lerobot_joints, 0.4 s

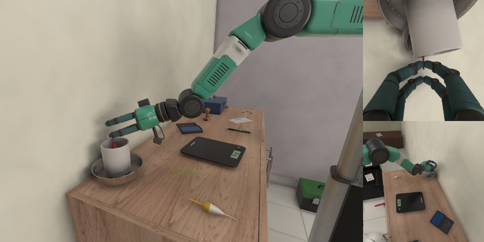R joints 63 81 62 -12 -35 -71, 467 -732 143, 53 -78 -32, 85 50 18, 0, tips 18 -7 147, 18 8 148, -18 6 146, -18 -7 146. Torso joints 966. Camera 771 -276 337, -79 -53 -31, -56 83 1
{"j1.pos": 63.0, "j2.pos": 80.7, "j3.pos": 62.3, "j4.pos": -12.2, "j5.pos": -34.7, "j6.pos": -71.4, "grip.pos": 0, "thumb_x.pos": 18.4, "thumb_y.pos": -7.0, "thumb_z.pos": 147.0, "index_x.pos": 18.4, "index_y.pos": 8.1, "index_z.pos": 147.5, "middle_x.pos": -18.4, "middle_y.pos": 5.8, "middle_z.pos": 146.3, "ring_x.pos": -18.4, "ring_y.pos": -6.9, "ring_z.pos": 146.2, "t1.pos": 966.5}

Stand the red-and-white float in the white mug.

{"j1.pos": 63.0, "j2.pos": 80.7, "j3.pos": 62.3, "j4.pos": -12.2, "j5.pos": -34.7, "j6.pos": -71.4, "grip.pos": 9, "thumb_x.pos": 18.4, "thumb_y.pos": -15.3, "thumb_z.pos": 146.6, "index_x.pos": 18.4, "index_y.pos": 16.0, "index_z.pos": 147.1, "middle_x.pos": -18.4, "middle_y.pos": 13.8, "middle_z.pos": 146.4, "ring_x.pos": -18.4, "ring_y.pos": -14.4, "ring_z.pos": 146.2, "t1.pos": 966.5}
